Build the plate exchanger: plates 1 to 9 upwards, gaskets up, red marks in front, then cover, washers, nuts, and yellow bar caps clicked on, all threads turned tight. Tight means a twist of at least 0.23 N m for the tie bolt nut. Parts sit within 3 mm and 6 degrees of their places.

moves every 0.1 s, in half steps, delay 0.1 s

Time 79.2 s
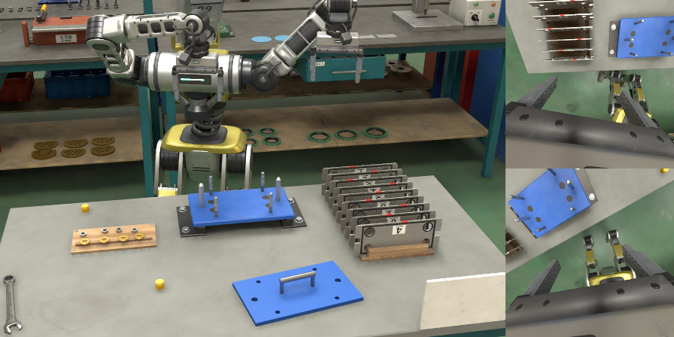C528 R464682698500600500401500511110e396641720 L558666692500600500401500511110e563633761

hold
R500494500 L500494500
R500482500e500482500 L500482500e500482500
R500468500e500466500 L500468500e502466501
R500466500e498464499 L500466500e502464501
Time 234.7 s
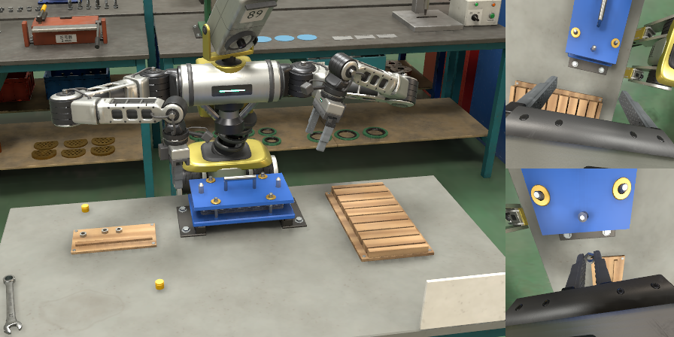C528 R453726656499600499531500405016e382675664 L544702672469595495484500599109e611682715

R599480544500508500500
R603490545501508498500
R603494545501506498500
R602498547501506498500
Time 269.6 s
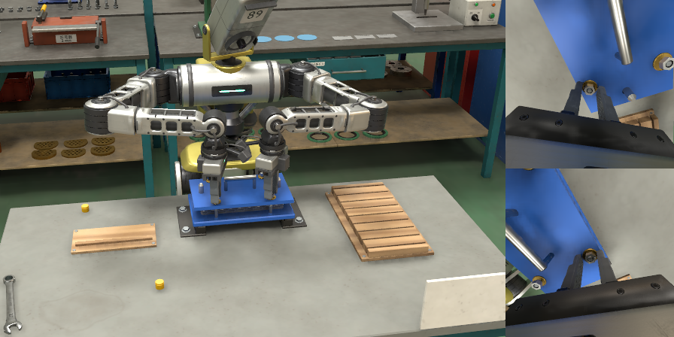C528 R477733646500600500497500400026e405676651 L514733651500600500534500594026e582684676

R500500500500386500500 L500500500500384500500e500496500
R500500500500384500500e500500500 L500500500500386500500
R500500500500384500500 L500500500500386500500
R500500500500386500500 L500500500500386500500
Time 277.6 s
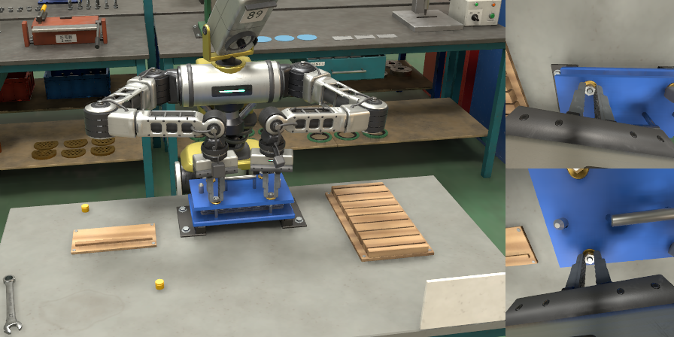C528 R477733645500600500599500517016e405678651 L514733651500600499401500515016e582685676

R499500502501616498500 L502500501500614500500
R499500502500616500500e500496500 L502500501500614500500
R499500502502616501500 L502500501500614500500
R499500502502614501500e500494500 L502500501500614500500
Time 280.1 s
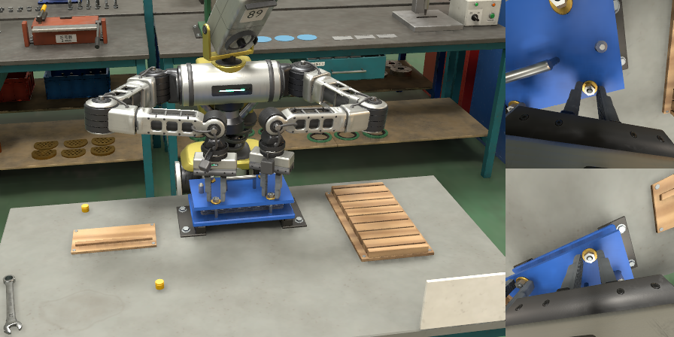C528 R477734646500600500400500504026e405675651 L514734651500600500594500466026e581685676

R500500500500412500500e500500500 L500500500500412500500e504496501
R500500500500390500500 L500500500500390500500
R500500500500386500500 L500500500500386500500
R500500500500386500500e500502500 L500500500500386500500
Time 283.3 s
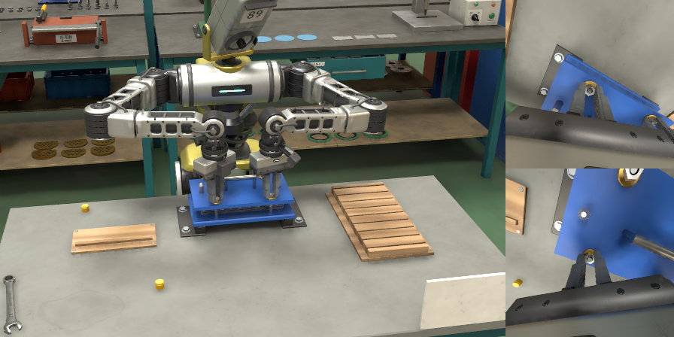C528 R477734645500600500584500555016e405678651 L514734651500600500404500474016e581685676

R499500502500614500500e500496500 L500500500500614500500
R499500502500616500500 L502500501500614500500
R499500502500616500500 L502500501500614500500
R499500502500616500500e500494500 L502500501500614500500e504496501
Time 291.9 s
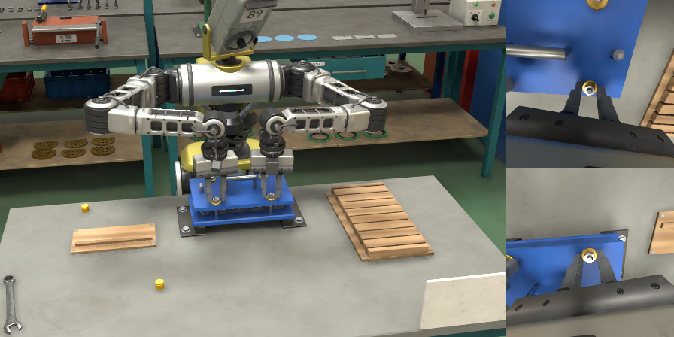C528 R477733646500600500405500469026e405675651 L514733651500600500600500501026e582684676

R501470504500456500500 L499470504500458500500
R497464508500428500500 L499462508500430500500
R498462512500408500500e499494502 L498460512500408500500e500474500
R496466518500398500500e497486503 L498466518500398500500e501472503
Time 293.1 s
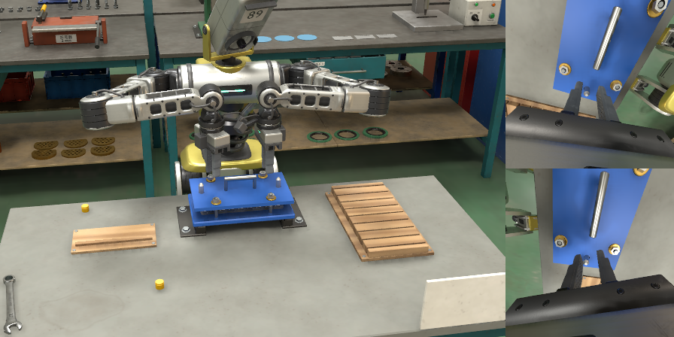C528 R474721661500600500561499421026e403673652 L512721667500600499467501594026e583674677

R495502540500398500500 L493500540502396501500
R493504540500396500500 L494504538500396500500
R494508538500396500500 L494508538500396500500
R496514532499398502500 L495514534500396500500e494484500
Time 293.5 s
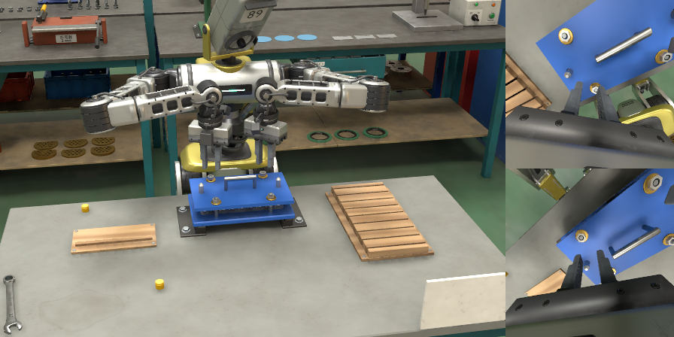C528 R473722671500600500600500494026e404676652 L510722676500600499407500537026e582671677

R496522526500398500500e507518498 L495522528502396501500
R496530520500396500500e504520499 L497528520502396501500
R497534516500398500500e503524499 L497534514500400500500
R499532510500414500500 L499534508500414500500
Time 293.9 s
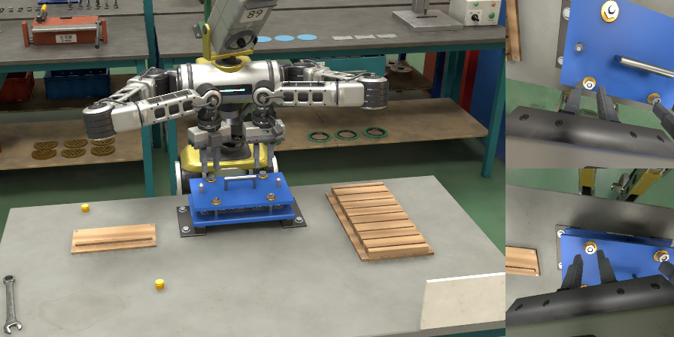C528 R472728675500600500577500564026e404680651 L509728681500600500407500464026e581669677

R500528506500434500500 L499528504500432500500
R499520502500462500500 L500520500500460500500
R500514500 L500512500
L500506500
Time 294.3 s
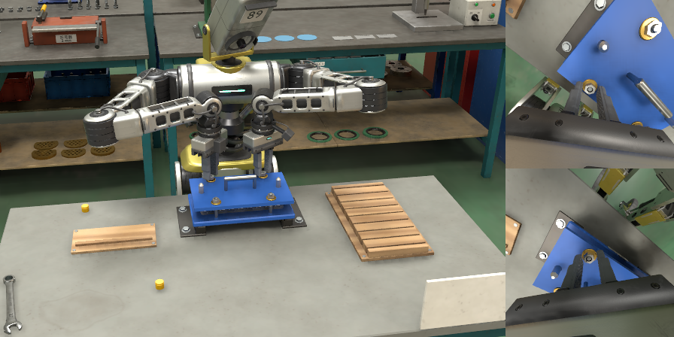C528 R472732676500600500553500585026e405684651 L509732681500600500423500436026e581671676

hold
R500500500500500500500
L500500500
R500500500500500500474 L500500500500500500474
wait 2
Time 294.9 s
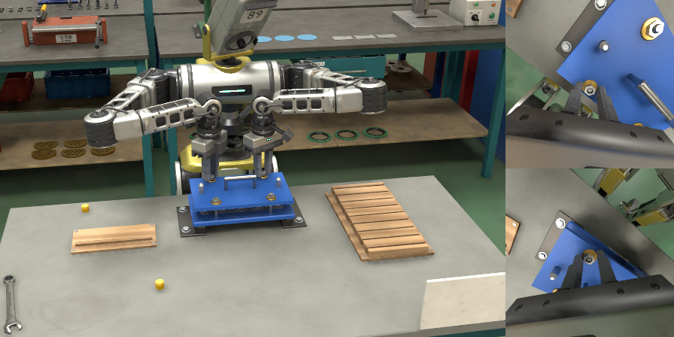C528 R472733676500600499553500585016e404684651 L509733681500600500423500436016e581671676

hold
R501500503500508500500 L502500501500508500500
R501500503500546500500 L502500501500546500500
R501500503503588499500 L502500501500588500500
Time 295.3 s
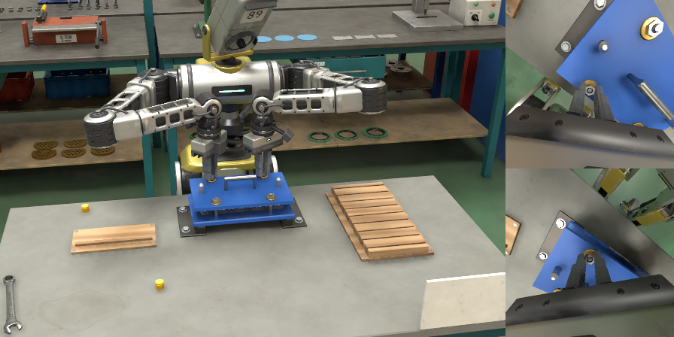C528 R472733676500600499555501584016e404684651 L509733681500600500422500437016e581671676

R501500503501610498500 L500500500500610500500
R501500503500614500500 L500500500500614500500
R501500503500614500500e500492500 L502500501500616500500e504504501
R500500500500614500500 L502500501500616500500
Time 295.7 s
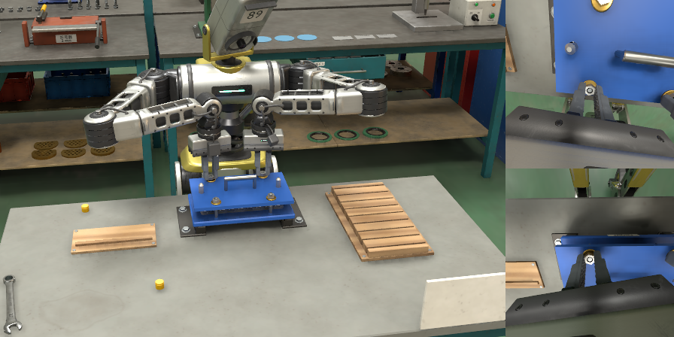C528 R472733676500600500596500527016e405684651 L509733681500600500400500505016e581674676

R499500502500614500500 L502500501500614500500
R499500502501616498500 L502500501500614500500
R499500502501614498500 L502500501500614500500
R499500502500614500500 L502500501500614500500e497502501
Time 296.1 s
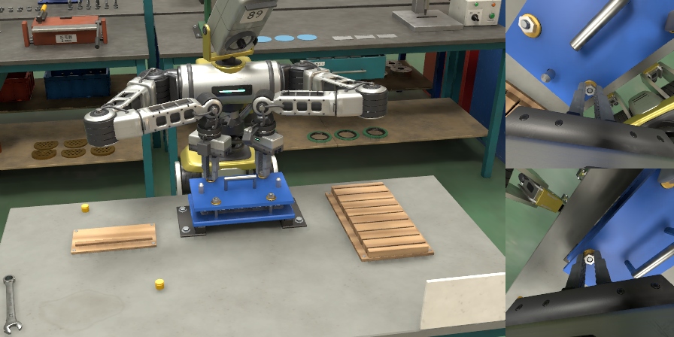C528 R472733676500600499578499438016e404683651 L509733681500600500446500584016e581675676

R499500502502614501500 L502500501500614500500
R497500501502614501500e496492501 L502500501501614498500
R497500501500614500500 L502500501501614498500
R497500503500614500500 L502500501500614500500
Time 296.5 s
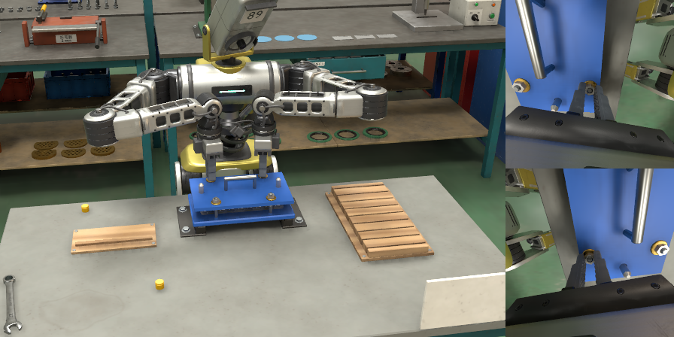C528 R472733676500600499506499400016e405682651 L509733681500600500526500597016e581676676

R497500503500614500500 L502500501500614500500
R499500504502614501500 L502500501501614498500
R499500504502614501500 L502500501501614498500
R499500504501614498500e498494499 L502500501500614500500e502502501
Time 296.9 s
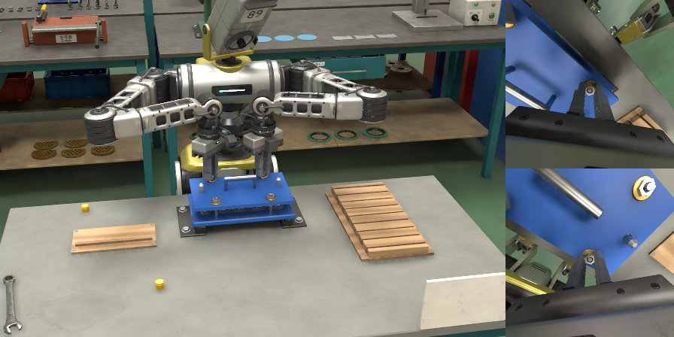C528 R472733675500600499438499422016e405682651 L509733681500600500584500555016e581678676

R499500504501614498500 L502500501500614500500
R499500504503608499500 L502500501500608500500
R499500504502568501500 L502500501500568500500
R499500504502526501510 L502500501500526500510
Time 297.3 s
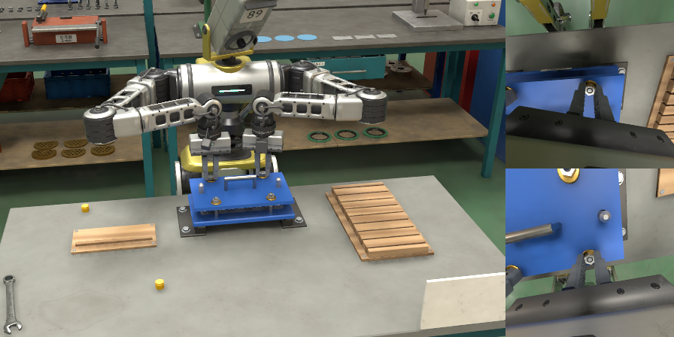C528 R472733675500600499400500492016e404681651 L509733681500600500597500476016e581679676

hold
hold
R500500500
R500500500500492500500 L498500499500492500500
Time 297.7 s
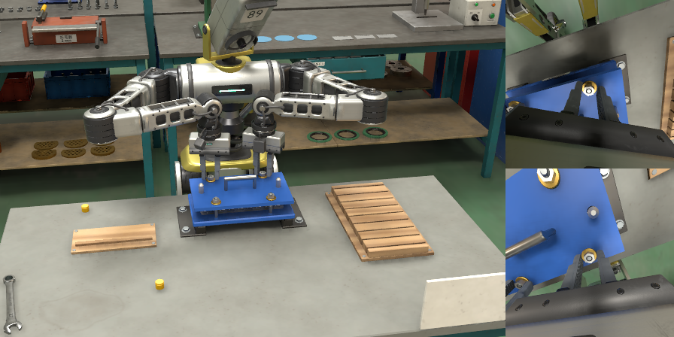C528 R472733676500600500400500504026e404681651 L509733682500600500594500465026e581679676

R502500501500454500500 L500500500500454500500
R500500500500410500500 L500500500500412500500e496490501
R500500500500390500500 L500500500501390498500
R500500500500386500500e498496499 L500500500500386500500
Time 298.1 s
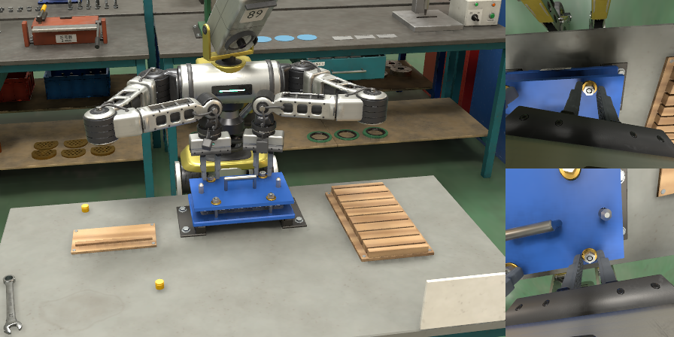C528 R472733676500600500408500461026e404682651 L509733681500600500600500507026e581678676

R500500500500386500500 L500500500500386500500
R500498500500386500500 L500500500500386500500
R500500500500386500500 L500500500501384498500
R500500500500386500500 L500500500501384498500
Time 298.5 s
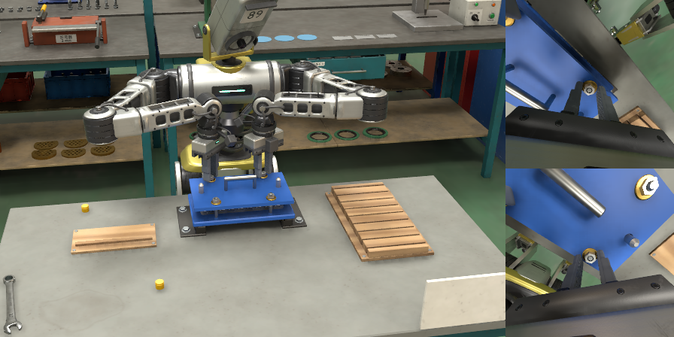C528 R472733676500600500457500410026e404682651 L509733681500600500569500572026e581677676

R500500500500386500500 L500500500500386500500e497488501
R500500500500386500500 L500500500500386500500
R500500500500386500500 L499500502500386500500
R500500500500386500500 L500500500500386500500
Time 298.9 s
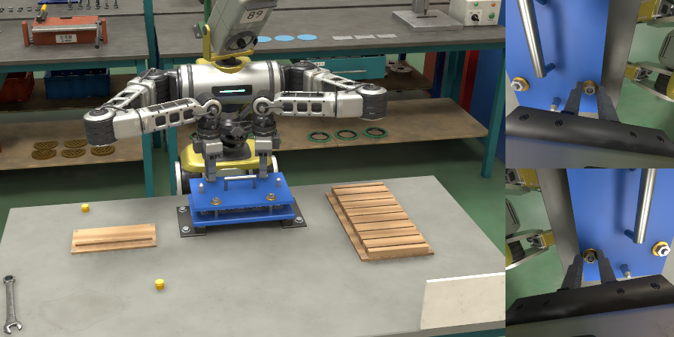C528 R472733676500600500538500408026e404683651 L509733681500600501492499600026e581675676

R500500500500386500500e500496500 L500500500500386500500
R500500500498384499500 L500500500500386500500
R500500500498384499500 L500500500500386500500
R500500500500386500500 L500500500500386500500e497486501
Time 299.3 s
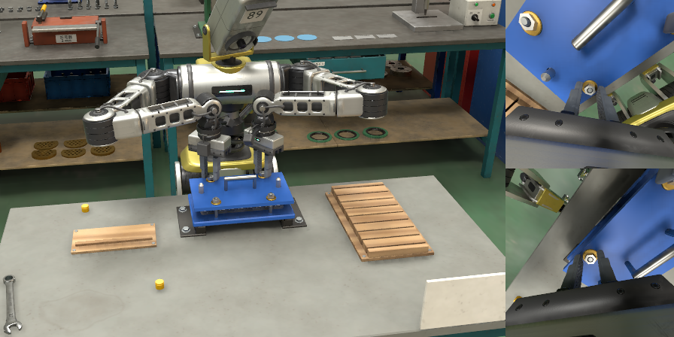C528 R472733676500600500597499477026e404683651 L509733682500600500415500552026e581675676

R500500500500386500500 L500500500500386500500
R500500500500386500500 L500500500500386500500
R500500500500386500500 L500500500500386500500
R500500500500394500500 L500500500500392500500
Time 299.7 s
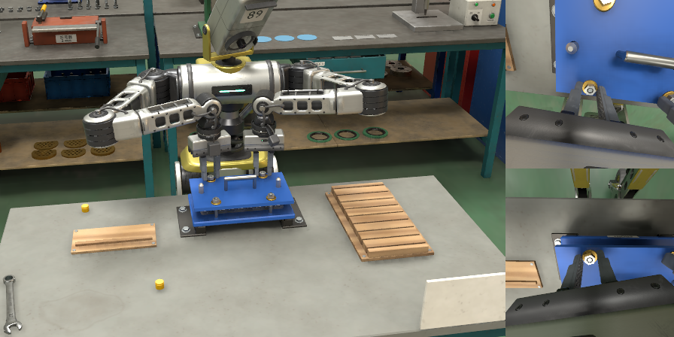C528 R472733676500600500588500548026e404684651 L509733682500600500402500482026e581673676

R500500500500432500500 L500500500500432500500
R500500500500474500500 L500500500500474500500
hold
hold
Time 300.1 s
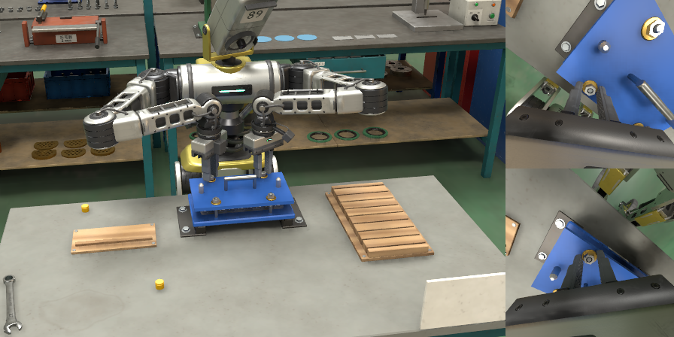C528 R472733676500600500553500585026e404685651 L509733682500600500423500436026e581672676

R500500500500500500474 L500500500500502500474
hold
R501500503500500500500 L500500500500500500500
hold
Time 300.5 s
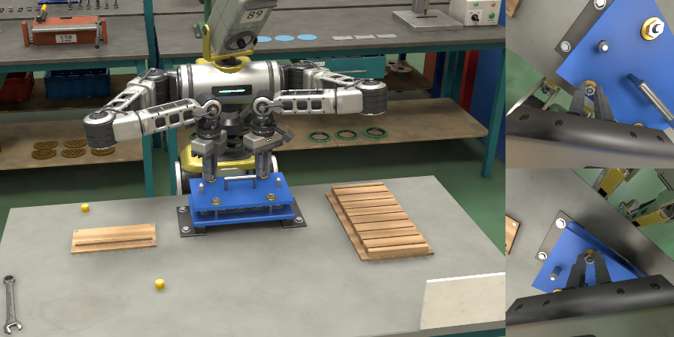C528 R472733676500600500553500585016e404685651 L509733681500600500423500436016e581672676

R501500503500508500500 L500500500500508500500
R501500503500546500500e498492499 L500500500500546500500
R501500503500588500500 L500500500500588500500
R501500503500610500500 L502500501500610500500
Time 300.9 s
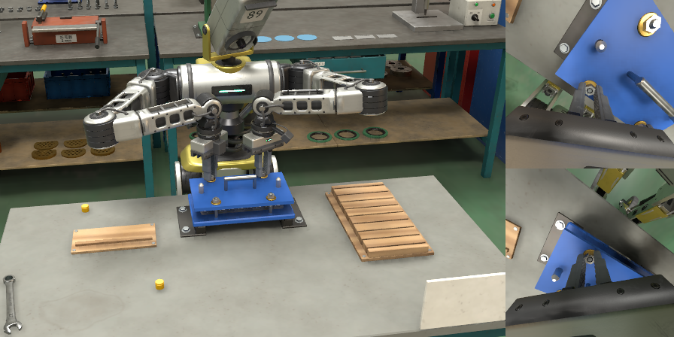C528 R472733676500600500563500577016e404684651 L509733681500600500415500447016e581672676

R501500503500616500500 L502500501500614500500
R501500503500616500500 L502500501500614500500
R499500502500616500500e498494499 L502500501500614500500
R499500502500616500500 L502500501500614500500e497502501
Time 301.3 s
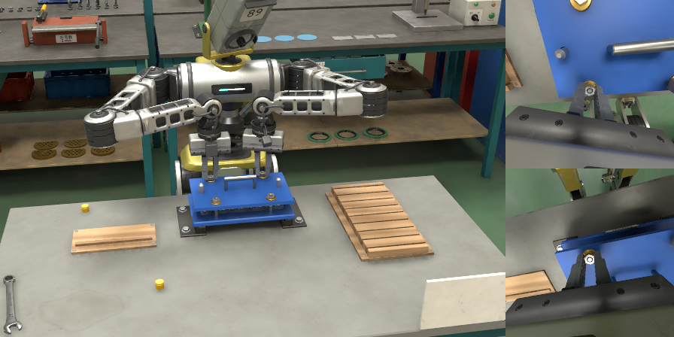C528 R472733676500600500600500506016e405684651 L509733681500600500403500526016e581674676

R499500502500614500500 L502500501500614500500
R499500502500614500500 L502500501500614500500
R499500502500616500500 L502500501500614500500
R499500502500616500500 L502500501500614500500
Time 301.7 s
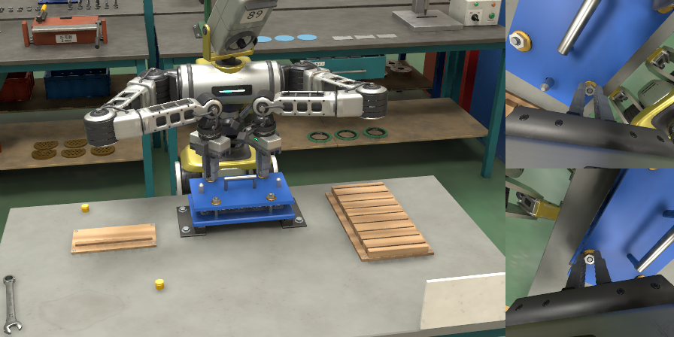C528 R472733676500600500572500430016e405683651 L509733681500600500454500589016e581675676

R499500502500614500500 L502500501500614500500
R497500501500614500500 L502500501500614500500e500502500
R497500503500616500500 L502500501500616500500
R497500503500616500500e496492501 L502500501500616500500
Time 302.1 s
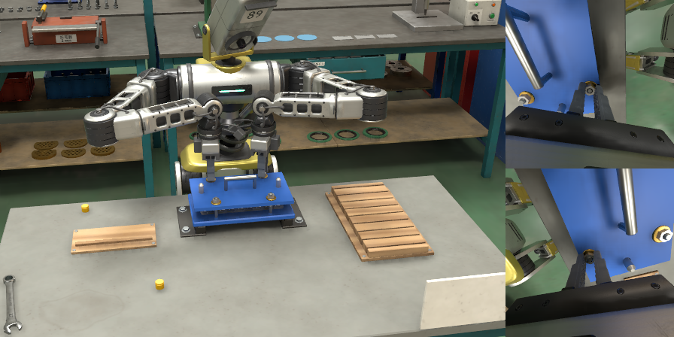C528 R472733675500600500486500401016e405683651 L509733681500600501545500589016e581677676

R499500504500614500500 L502500501500614500500
R499500504500614500500 L502500501500614500500
R499500504500616500500 L502500501500614500500e502498501
R499500504500616500500 L502500501500614500500
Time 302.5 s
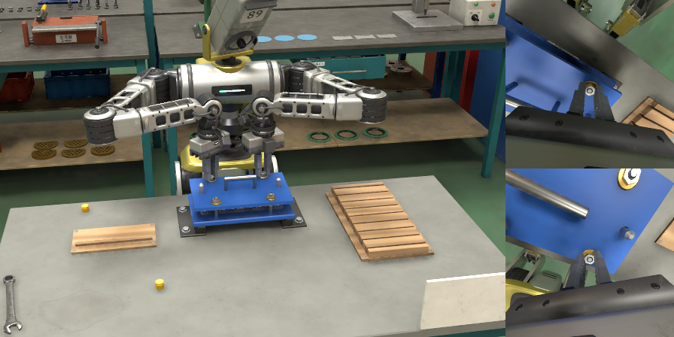C528 R472733675500600499423500436016e404682651 L509733681500600501593500536016e581678676

R499500504500608500500 L502500501500606500500
R499500504500568500500 L502500501500568500500
R501500504500526500500 L502500501500526500500
hold
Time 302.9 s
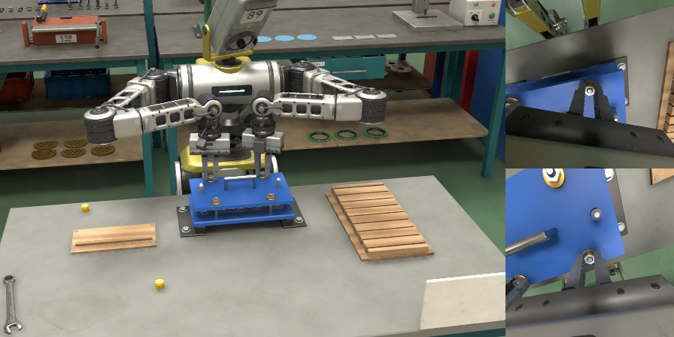C528 R472733675500600499400500503016e405682651 L509733681500600500594500466016e581678675

hold
R501500504503500499510 L502500501500500500510
hold
R499500502500500500500
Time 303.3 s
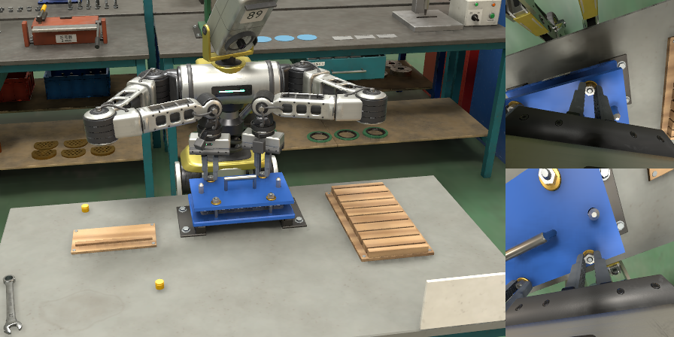C528 R472733676500600500400500504026e404682651 L509733681500600500594500465018e581678676

hold
R500500500500492500500 L498500499500492500500
R500500500500454500500 L498500499500452500500
R500500500500412500500e500496500 L500500500500410500500
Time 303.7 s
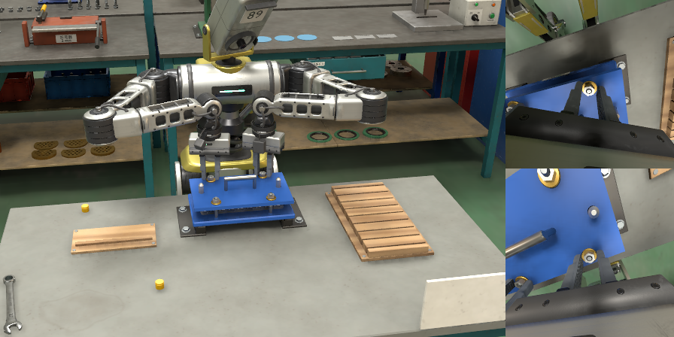C528 R472733676500600500400500502026e404682651 L509733682501600500594500467026e581678676

R500500500500390500500 L500500500500390500500
R500500500500386500500 L500500500498386499500
R500500500500386500500 L500500500498386499500e500490500
R501500498500386500500 L500500500500386500500
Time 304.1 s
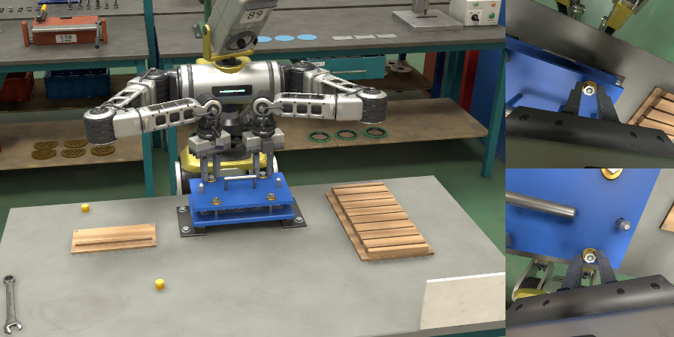C528 R472733676500600500431500427026e404682651 L509733681500600500588500548026e581677676

R500500500500386500500 L500498500500386500500
R500500500500384500500 L500500500500386500500
R500500500498384499500 L500500500500386500500
R500500500498386499500e500496500 L500500500500386500500e502490501
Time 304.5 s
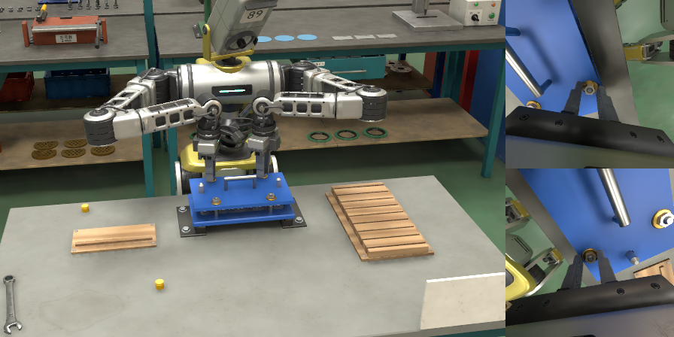C528 R472733676500600500498500400026e404683651 L509733681500600500534500594026e581677676

R500500500499386502500 L500500500500386500500
R500500500499386502500 L500500500500386500500
R500500500500386500500 L500500500500386500500
R500500500500386500500 L500500500500386500500e497488501
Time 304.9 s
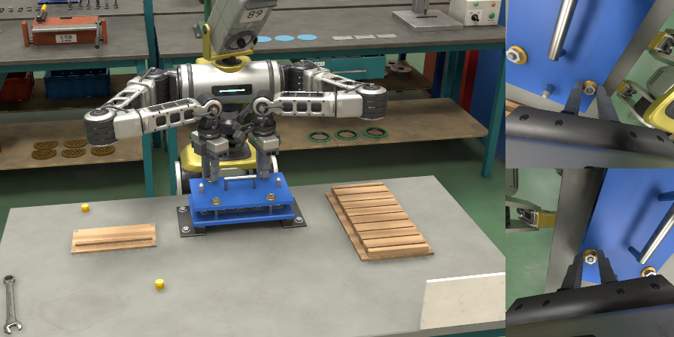C528 R472733676500600500573500432026e405683651 L509733681500600500453500588026e581675676

R500500500500386500500 L500500500500386500500
R500500500500386500500 L500500500500384500500
R500500500500386500500e500496500 L500500500500384500500
R500500500500386500500 L500500500500386500500
